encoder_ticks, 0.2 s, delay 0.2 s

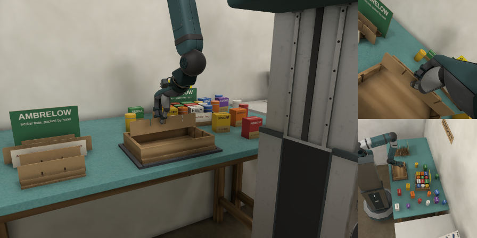R joints 82 76 120 -59 7, 133 -401 99, 9 -9 -99, 3 -100 9, 0, tips 16 41 123, 22 56 125, 5 54 123. Torso joints 917. Base. Camera 538 355 322, -52 -82 -25, -85 53 0
2985,2917,3418,1373,2131,0,16,41,123,22,56,125,5,54,123,917,0,0,2048

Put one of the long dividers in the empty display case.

2986,2934,3406,1363,2128,0,16,46,121,21,53,124,4,51,122,917,0,0,2048
